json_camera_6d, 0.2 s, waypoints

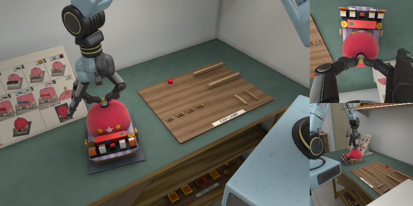R -172 -9 804, 4 77 64, -97 19 -16, 14, tips 0 -21 158, 30 108 170, 0 17 160, -30 95 176. Camera 656, -6 -76 -64
{"arm": {"position": [-0.172, -0.009, 0.804], "rotation": [0.246, 0.613, -0.751, -0.968, 0.189, -0.163], "gripper": 0.014, "thumb": [0.000, -0.021, 0.158], "index": [0.030, 0.108, 0.170], "middle": [0.000, 0.017, 0.160], "ring": [-0.030, 0.095, 0.176]}}

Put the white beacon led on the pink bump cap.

{"arm": {"position": [-0.172, -0.007, 0.806], "rotation": [0.247, 0.613, -0.750, -0.968, 0.189, -0.164], "gripper": 0.000, "thumb": [0.000, -0.013, 0.154], "index": [0.030, 0.108, 0.170], "middle": [0.000, 0.005, 0.154], "ring": [-0.030, 0.095, 0.176]}}
